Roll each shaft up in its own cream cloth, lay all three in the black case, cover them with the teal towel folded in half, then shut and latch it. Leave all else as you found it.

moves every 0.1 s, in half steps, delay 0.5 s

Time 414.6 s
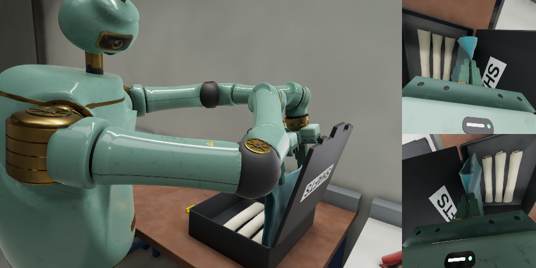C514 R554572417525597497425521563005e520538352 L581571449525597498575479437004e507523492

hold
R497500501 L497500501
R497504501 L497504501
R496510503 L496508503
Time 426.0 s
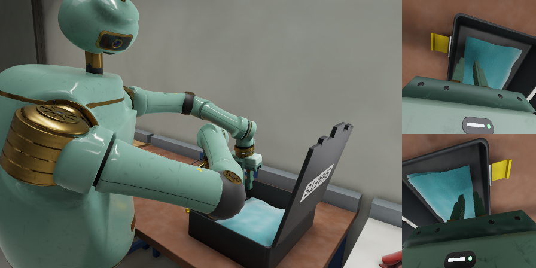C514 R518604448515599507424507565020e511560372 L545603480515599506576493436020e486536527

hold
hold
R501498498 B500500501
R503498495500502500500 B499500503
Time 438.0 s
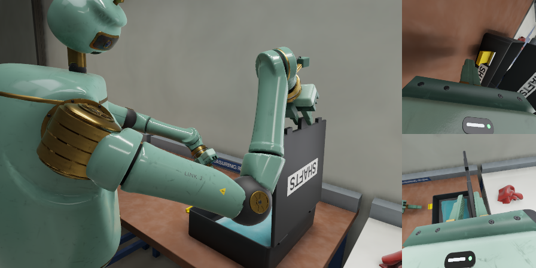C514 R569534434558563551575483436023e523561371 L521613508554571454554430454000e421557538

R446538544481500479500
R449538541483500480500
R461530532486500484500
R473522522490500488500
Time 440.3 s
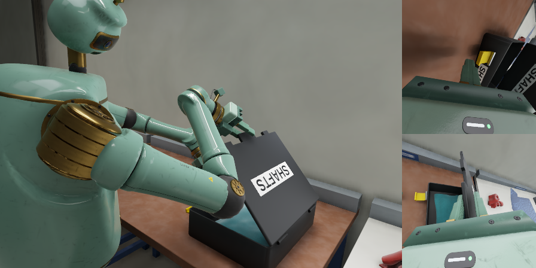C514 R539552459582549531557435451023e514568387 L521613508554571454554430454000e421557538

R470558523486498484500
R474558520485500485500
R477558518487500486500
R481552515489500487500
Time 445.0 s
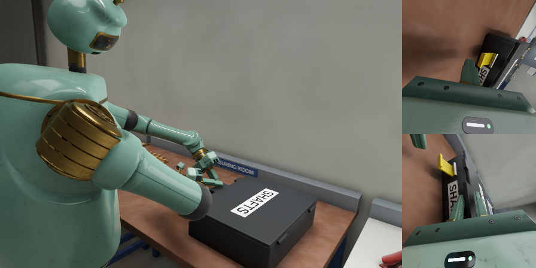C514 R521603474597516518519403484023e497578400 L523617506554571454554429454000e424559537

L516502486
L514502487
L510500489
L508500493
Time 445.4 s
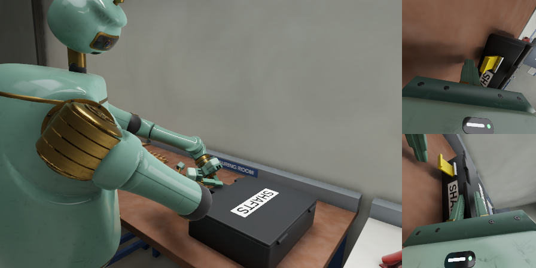C514 R521603474597516518519403484023e497578400 L526622502554571454554429454000e427562534

hold
hold
hold
L502496496
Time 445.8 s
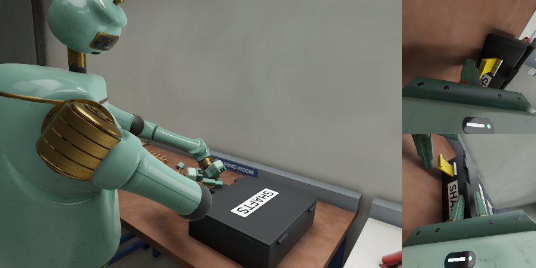C514 R521603474597516518519403484023e497578400 L530623499554571454554429454000e431564532

L505494496
L507490495
L505486494
L505480496
L502476496
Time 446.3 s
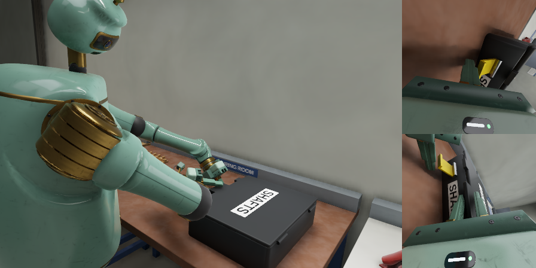C514 R521603474597516518519403484023e497578400 L531623499554571454554429454000e432564531

L505472496
L505472494
L504474493
L504476493
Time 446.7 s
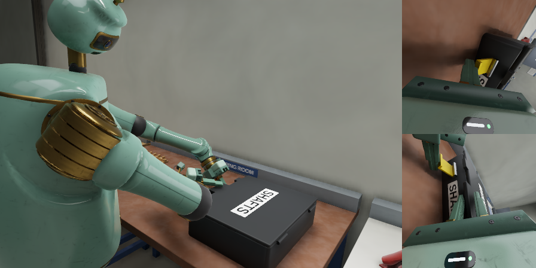C514 R521603474597516518519403484023e497578400 L532621498554571454554430454000e433563531

L503478495
L502478496
L500480500
L500478500
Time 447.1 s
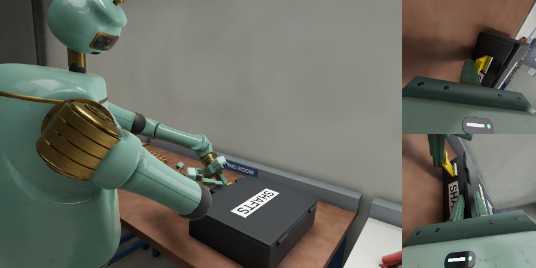C514 R521603475597516518519403484023e497578400 L532617498553571454554430454000e432561533

L501478498
L503478495
L505480494e505484503
L505482494
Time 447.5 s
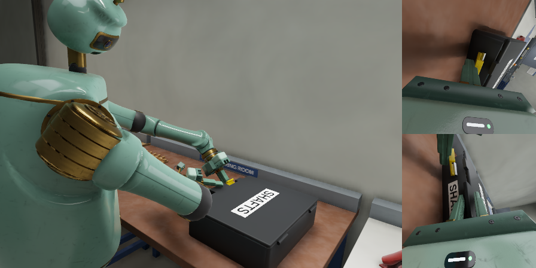C514 R522603474597516518519403484023e497578400 L532613497554571454554430454000e432559533

L507484495
L505490496
hold
hold
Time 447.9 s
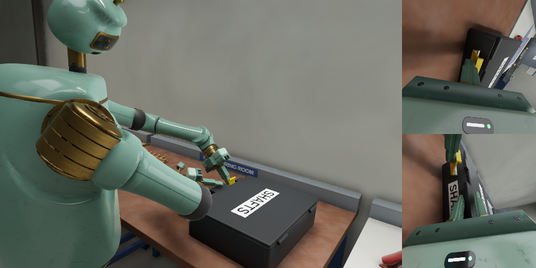C514 R522603474597516518519403484023e497578400 L533608497554571454554430454000e432557534

hold
L499498497
hold
L502498496
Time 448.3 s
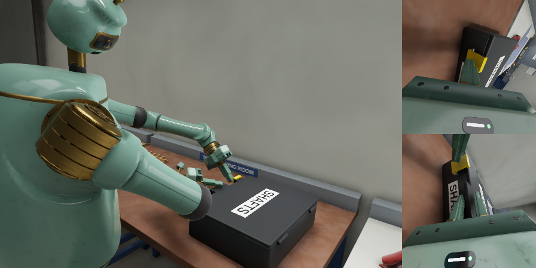C514 R521603474597516518519403484023e497578400 L534605496554571454554430454000e434555534

L504498497
L504498497
L504498497
L503498495
L503498495
L503498495
L504498497
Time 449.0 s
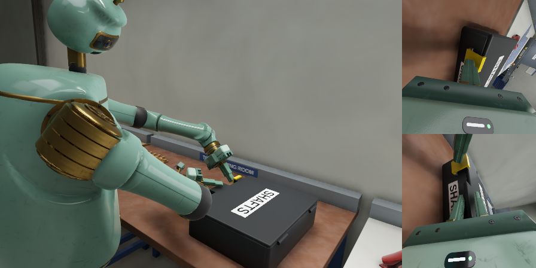C514 R521603474597516518519403484023e497578400 L534605496554571454554430454000e434555534

L505498496
L505498494
L500500500
hold
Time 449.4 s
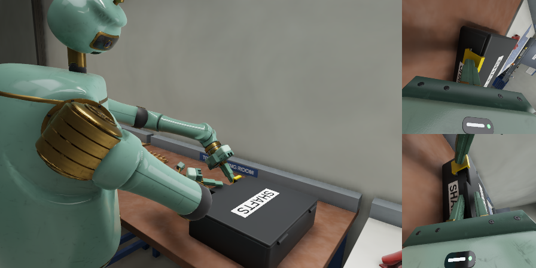C514 R521603474597516518519403484023e497578400 L535605495554571454554429454000e435555534

hold
hold
hold
hold
R497498501 L498498499
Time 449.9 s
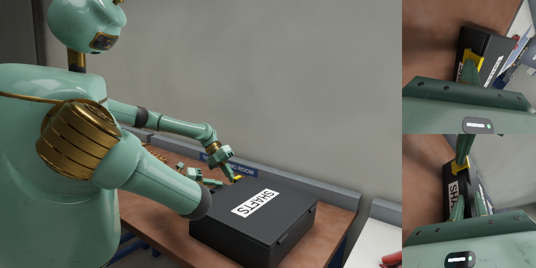C514 R521603474597516518519403484023e497578400 L535605495553571454554430454000e436555534

R493498501500500500503 L496498503
R487498504 L493498505
R481498506500500500505 L488500510
R476496508 L485500512
R476494508500500500503 L482500513
R478486507 L482498513
R482476504501500498504 L483498511
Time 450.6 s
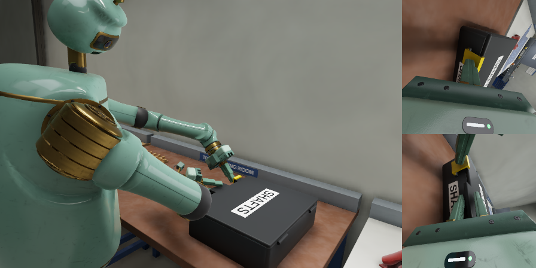C514 R521603475597516518519403484023e497578401 L535605495554571454554429454000e435555534

R487462500 L485500512501500498500
R493450496500500500504 L486502511
R502444492502500501500 L487502507
R512444486503500504503 L488504505
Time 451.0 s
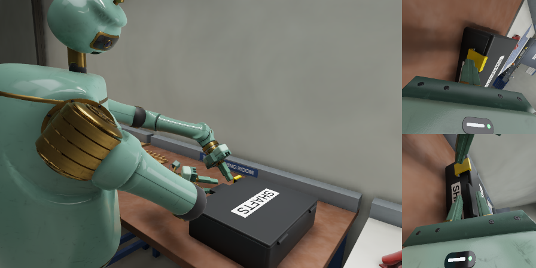C514 R517603476597516518519403484031e494579402 L532605498554571454554430454000e432554535

R525450477504500505500 L490504506
R539460468508500506503 L491504504
R550470460509500509500 L492504503
R557478455510500512503 L492504503
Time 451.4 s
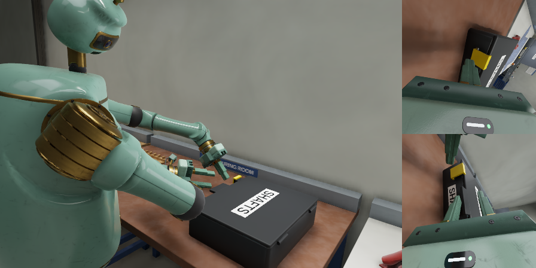C514 R514595477597516518519403484039e493579402 L529605500554571455553429454000e428554537

R561480451511502513500 L491506504
R561482453511502513503e552476443 L491506504
R561480453511500513500 L489506503
R561480451511500514503 L490504502
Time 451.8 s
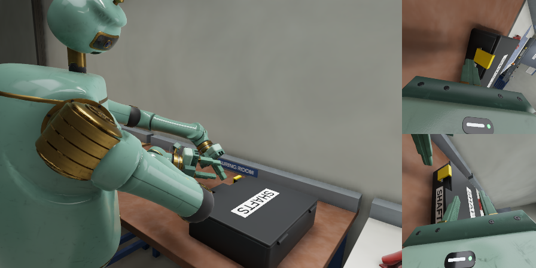C514 R519585472596519519523405480045e500578397 L527606502554571455554429454000e426555537

R561482451511500514500 L486504497
R561480451511502513503 L482506491
R561480453511502513500 L476508481
R560482454511500514500 L470510471
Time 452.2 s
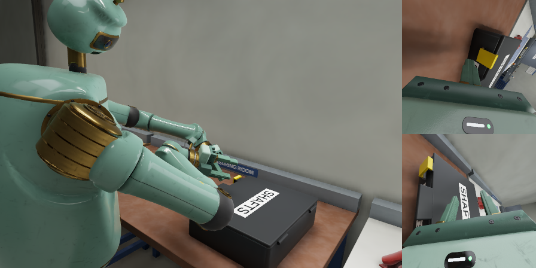C514 R531581462594526521531409473051e510574386 L525607502554571455554429454000e425555538

R554484456510500512500 L465510464
R546486463510500512503 L462510460
R533488475507500508500 L461510457
R520492483504500505500 L463512458
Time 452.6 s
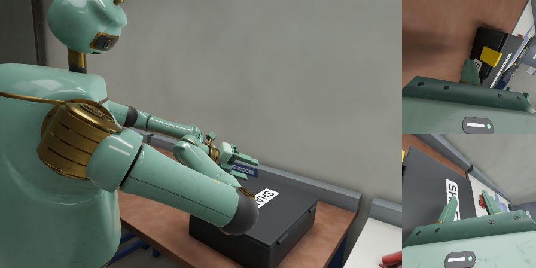C514 R544577452591533523540415466057e520568372 L522609502554571455553429454000e422555538

R509496491 L463512458
L461510457
L461510457
L461512457
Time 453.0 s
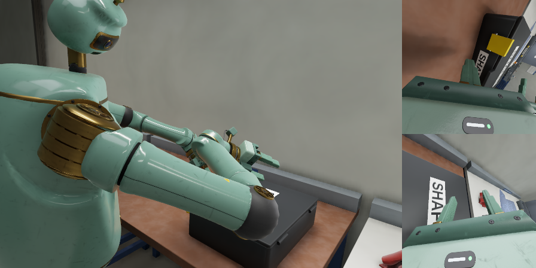C514 R556574443588540526548422460060e524561359 L516611495554571455554429454000e418555540

L463512458
L463512458
L461512457
R498498499 L463510458
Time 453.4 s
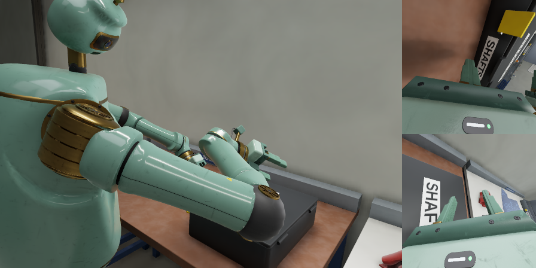C514 R559573441587541527549424458060e525559356 L508613486554571455554429454000e414556540

L468510461e491512495
L473512461
L481512463
L488512467
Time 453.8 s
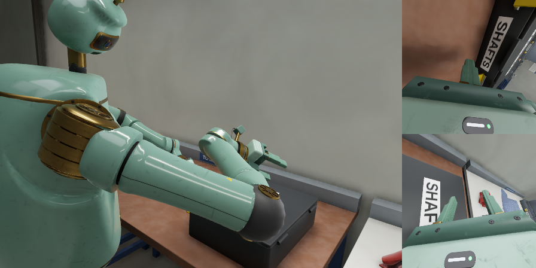C514 R559573441587541527549424458060e525559356 L500616477554571455554429454000e410559540

L494510472
L498510478
L499506484
L498504490
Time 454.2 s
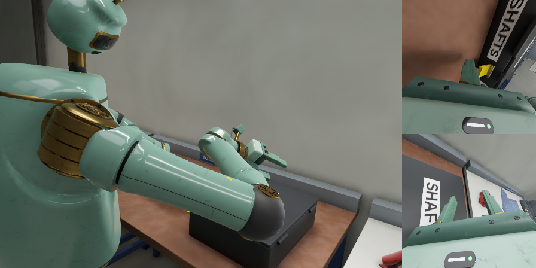C514 R559573441587541527549424458060e525559356 L493619469554571455553429454000e408562538

L498502495
hold
hold
L503500495
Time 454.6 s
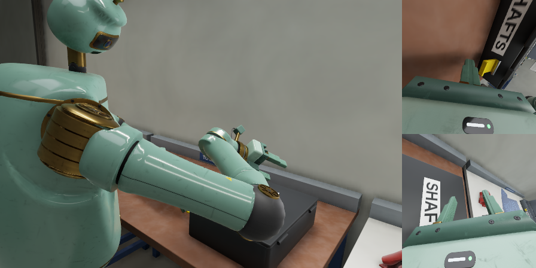C514 R559573441587541527549424458060e525559356 L492621463554571455554429454000e409567536

L507500490
L510502485
L512502481499500502500
L515500481
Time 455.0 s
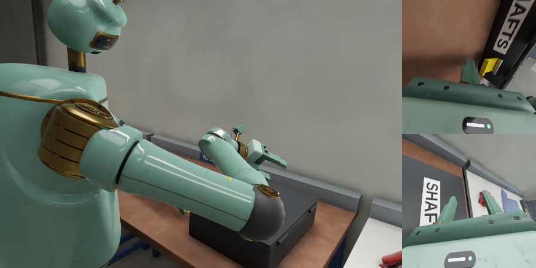C514 R559573441587541527549424458060e525559356 L492622462554571455554429454000e410568535

L514496482
L512494486
L510490489
L507484495
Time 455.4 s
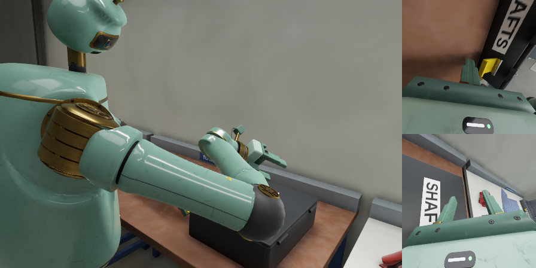C514 R559573441587541527549424458060e525559356 L493622460554571454554429454000e412569534

L504478497
L504474497
L505472496
L506474497
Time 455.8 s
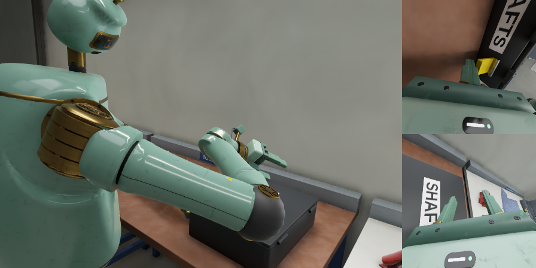C514 R559573441587541527549424458060e525559356 L496622456554571454554429454000e416571532

L505476498
L505478498
L501478498
L500478500
